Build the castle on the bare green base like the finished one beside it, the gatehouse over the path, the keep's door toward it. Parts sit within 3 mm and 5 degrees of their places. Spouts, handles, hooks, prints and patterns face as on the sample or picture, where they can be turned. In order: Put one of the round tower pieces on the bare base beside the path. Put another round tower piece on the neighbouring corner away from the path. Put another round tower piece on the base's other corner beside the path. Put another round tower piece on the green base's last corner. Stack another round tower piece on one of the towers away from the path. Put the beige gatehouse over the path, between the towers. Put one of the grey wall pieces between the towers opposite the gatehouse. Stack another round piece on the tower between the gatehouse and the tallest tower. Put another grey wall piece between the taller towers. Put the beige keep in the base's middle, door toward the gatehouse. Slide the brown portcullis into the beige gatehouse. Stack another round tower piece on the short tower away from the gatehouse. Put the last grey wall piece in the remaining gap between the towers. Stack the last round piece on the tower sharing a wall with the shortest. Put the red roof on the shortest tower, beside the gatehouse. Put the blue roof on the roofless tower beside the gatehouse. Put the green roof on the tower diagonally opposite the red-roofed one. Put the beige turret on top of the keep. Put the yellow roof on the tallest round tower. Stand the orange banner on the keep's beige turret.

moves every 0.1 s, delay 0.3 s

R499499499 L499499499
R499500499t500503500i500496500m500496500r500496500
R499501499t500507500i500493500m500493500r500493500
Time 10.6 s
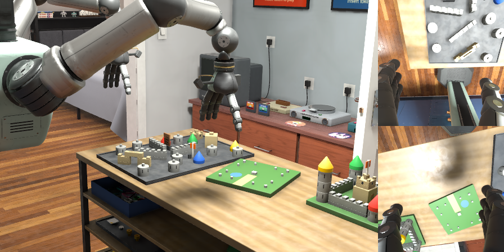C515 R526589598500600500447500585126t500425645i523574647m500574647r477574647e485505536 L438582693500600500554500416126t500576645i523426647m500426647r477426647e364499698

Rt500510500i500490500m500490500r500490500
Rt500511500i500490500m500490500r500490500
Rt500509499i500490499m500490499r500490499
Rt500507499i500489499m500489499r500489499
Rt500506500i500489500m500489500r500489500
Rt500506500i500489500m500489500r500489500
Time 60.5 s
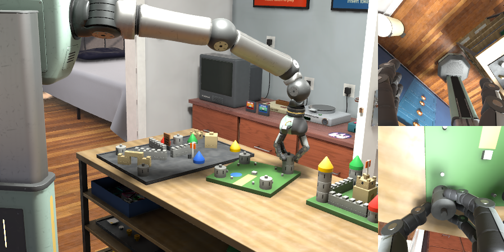C515 R588633647494600504412493547033t500478644i523513645m500528648r477516645e525529625 L330546735500600500599500489126t500576645i523426647m500426647r477426647e280462681

R498499499i500501500r500501500
R498497499t500499500i500501500m500500499r500501500
R499492499t500497500i500504500m500502500r500503500
R497487500500499500500t500493500i500512501m500506500r500511501
R491481500500497500500t500488500i500518501m500508499r500517501
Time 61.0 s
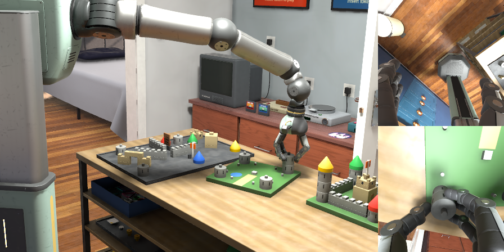C515 R588633647494600503412493547037t500476644i523515645m500530648r477517645e525529624 L330546735500600500599500489126t500576645i523426647m500426647r477426647e279462681

R482478501500494500500t500501501i500507502m500496499r500504502
R470481503500489500500i500500501m500493499r500498501
R458486505500485500500t500504500m500489499r500496500
R452492506500483500500t500505500i500496500m500495500r500496500
R450496507501481500500m500495500
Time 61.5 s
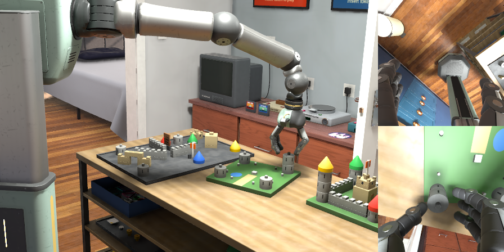C515 R585626648494600503410493543050t500468645i523529646m500535647r477530646e526523617 L330546735500600500599500489126t500576645i523426647m500426647r477426647e279462681

R448499507501481501500m500499500r500499500
R448500507500481501500t500506498i500496499m500497499r500496499
R448501507500481500500t500501500i500499500m500498500r500499500
R448501506500481500500e497503491
R448501506500481501500
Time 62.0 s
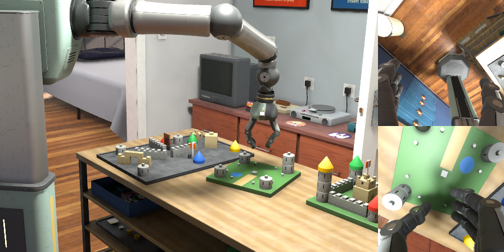C515 R561622651494600501401494512033t500475645i523524647m500525647r477524647e525518597 L330545735500600500599500489126t500576645i523426647m500426647r477426647e279462681

R450500506500482501500i500501500
R450501506500482501500
R449501507500481500500
R450501506500482500500
R450500506500482501500
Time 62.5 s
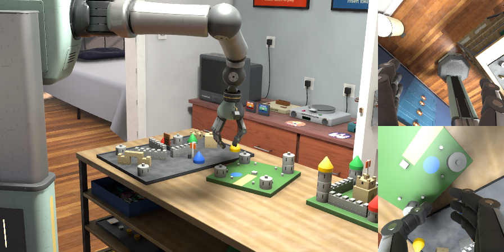C515 R533623656494600499403494477030t500476645i523522647m500523647r477523647e524518592 L330545735500600500599500489126t500576645i523426647m500426647r477426647e280462681

R449500506500481501500
R449501507500481500500
R450501506500482500500
R449501506500481501500
R450501506500482501500
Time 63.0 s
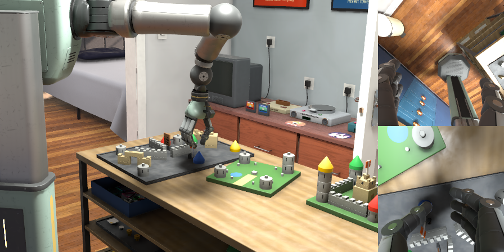C515 R506624660495600497417494444030t500476645i523523647m500523647r477523647e525518599 L330546735500600500599500489126t500576645i523426647m500426647r477426647e280462681

R449501506500482500500e499507547
R449501507501481500500
R451500507501481500500
R453503505500483500500
R458504505500485500500
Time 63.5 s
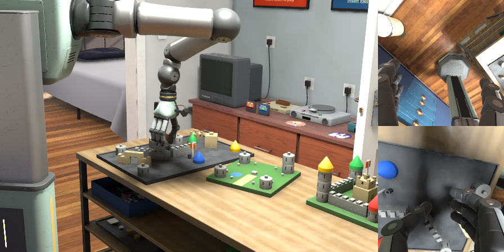C515 R479625664496600495442494419030t500476645i523523647m500523647r477523647e526522619 L330545735500600500599500489126t500576645i523426647m500426647r477426647e280462681

R468507503500488500500
R476509502500491501500e486508530
R486509501500495501500
R494507500
R498504499
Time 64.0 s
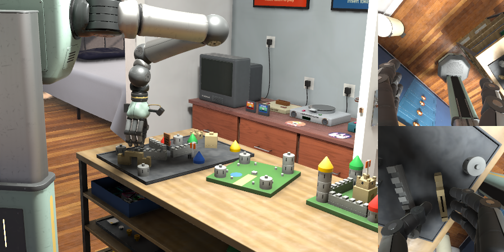C515 R457627668499600495469495405030t500476645i523523647m500523647r477523647e520528645 L330546735500600500599500489126t500576645i523426647m500426647r477426647e279462681

R500501499500500500500
hold
hold
hold
hold
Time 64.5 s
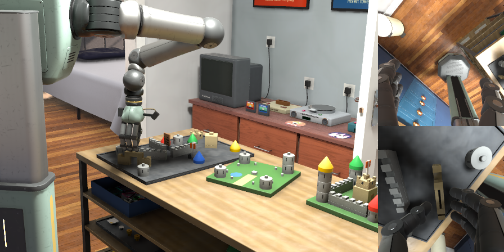C515 R453631669498600495473494404030t500476645i523523647m500523647r477523647e517530650 L330545735500600500599500489126t500576645i523426647m500426647r477426647e279462681

R500500499
hold
R500500499
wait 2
R500504499
R500508499
R500512499500500499500
R500513499t500502500i500498500m500498500r500498500
R499511499t500505500i500495500m500495500r500495500
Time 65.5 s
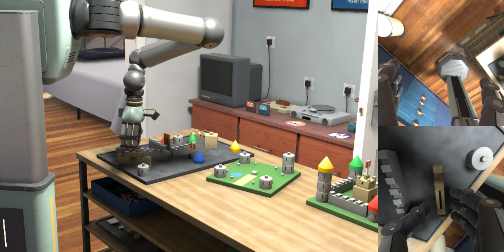C515 R453632669498600495473494404030t500476645i523523647m500523647r477523647e517530650 L330546735500600500599500489126t500576645i523426647m500426647r477426647e279462681

R499507499r500495500
Rt500505500i500495500m500495500r500495500
Rt500505500i500495500m500495500r500495500
R500499499t500505500i500495500m500495500r500495500
Rt500505500i500495500m500495500r500495500
